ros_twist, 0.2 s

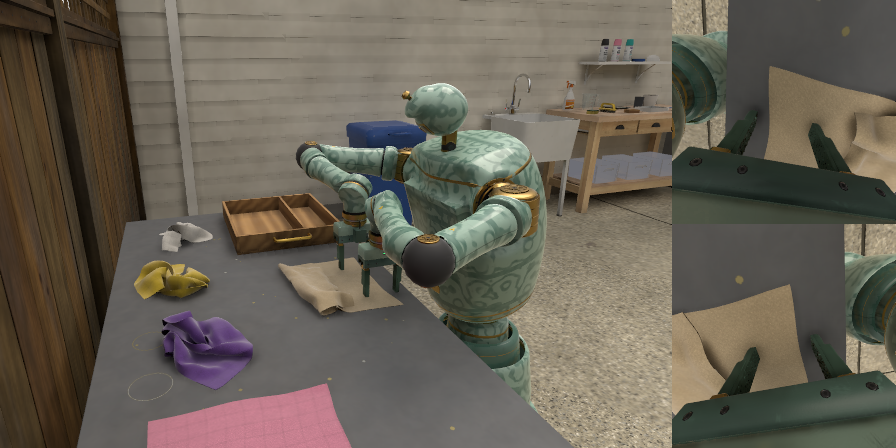R 373 -80 17, 0 1 -100, -100 0 0, 70. L 368 87 16, 0 0 -100, 100 -1 0, 70. Base. Camera 821 1053 563, -31 -89 -33, -94 33 0

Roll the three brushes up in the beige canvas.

right_twist: {linear: {x: -0.002, y: 0.002, z: 0.001}, angular: {x: 0.00, y: 0.00, z: 0.00}}
right_gripper: {position: 0.067}
left_twist: {linear: {x: 0.003, y: 0.001, z: 0.004}, angular: {x: 0.00, y: 0.00, z: 0.00}}
left_gripper: {position: 0.067}
cmd_vel: {linear: {x: 0.000, y: 0.000}, angular: {z: 0.00}}
